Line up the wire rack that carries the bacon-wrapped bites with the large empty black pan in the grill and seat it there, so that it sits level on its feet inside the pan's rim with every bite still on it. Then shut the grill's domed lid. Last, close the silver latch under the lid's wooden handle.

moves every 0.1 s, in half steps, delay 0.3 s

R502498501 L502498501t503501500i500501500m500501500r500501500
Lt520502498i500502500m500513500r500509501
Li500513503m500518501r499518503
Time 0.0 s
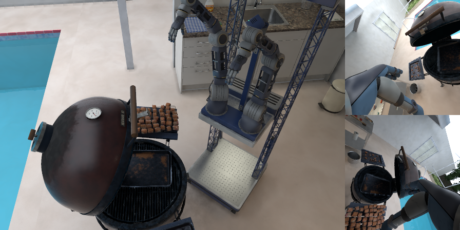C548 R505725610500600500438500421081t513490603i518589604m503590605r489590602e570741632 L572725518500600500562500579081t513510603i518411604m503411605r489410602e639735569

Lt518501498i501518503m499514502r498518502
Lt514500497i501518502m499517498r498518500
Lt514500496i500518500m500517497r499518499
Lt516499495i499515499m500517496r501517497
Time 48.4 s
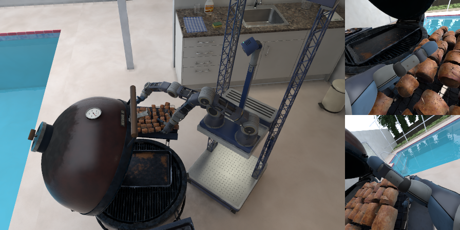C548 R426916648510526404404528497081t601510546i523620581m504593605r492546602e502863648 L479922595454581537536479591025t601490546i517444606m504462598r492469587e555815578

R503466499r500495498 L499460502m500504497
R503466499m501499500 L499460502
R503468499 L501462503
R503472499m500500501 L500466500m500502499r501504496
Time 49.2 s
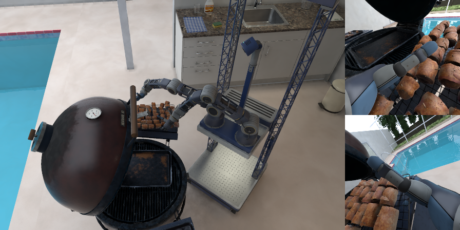C548 R426908648510526404404528497081t601510546i523620581m505594605r492547602e502855647 L479914595454581537536479591023t601490546i517446605m504464597r492468589e558810576

Rr500494498 Lr501504496
Rm501498501r501498500 Lm500499500
Rr501499500 Li501503500m500501500
R503488499 L499482502m500502499r501505494
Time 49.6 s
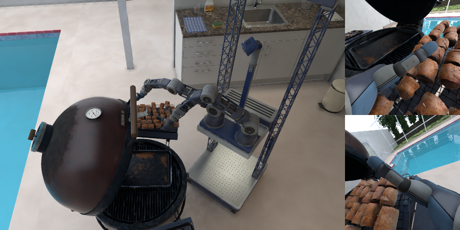C548 R426908648510526404404528497081t601510546i523620581m504594605r492547602e502855647 L479914595454581537536479591024t601490546i517445606m504461598r491467589e558810576

R503486499m500499500r500496498 Lm500503498
Rm500500499r500494498 L500482500i500503499m500505497
Rm500501499 Lm500505497
Rr501494498 Lm500505497
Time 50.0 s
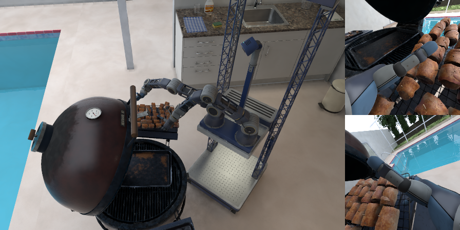C548 R426907648510526404404528497081t601510546i523620581m505593605r492550603e502854647 L478913595454581537536479591024t601490546i517444606m504462598r491466591e558809576

Rm501502500r501493497 Li500501500m499505496
Rm501498501r501496499 Li500503500r501503496
Lm500503497
Lm500502498
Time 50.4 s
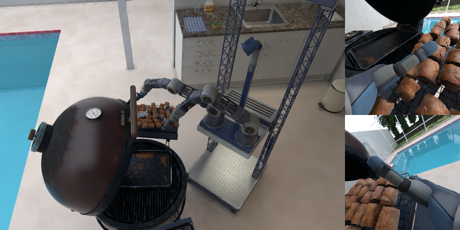C548 R426907648510526404404528497081t601510546i523620581m505594604r492549603e502854647 L479913595454581537536479591022t601490546i517446605m505464597r491467589e558809576

R502490501502500501500m500499500 L500486500501500498500i500503499m500501499
R502490501503500499500m501500500r501495498 L500484500502500496500m500499499
R501490498505500498500m500501500 L500484500504500495500m500499500
R501490498507500495500 L502484501507500495500m500499500
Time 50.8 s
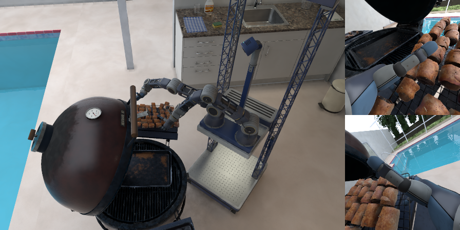C548 R426907648510526404404528497081t601510546i523620581m505593605r492550604e502854647 L478913595454581537536479591023t601490546i517446606m504464597r491466590e558809576

R501488498508500493500m500499500r501496498 L503486499506500492500
R501488498508500493500 L501486498507500490500i500502500m500501499r501506494
R501490498507500495500 L503488499506500492500m500503498
L503488499504502495500m500505498
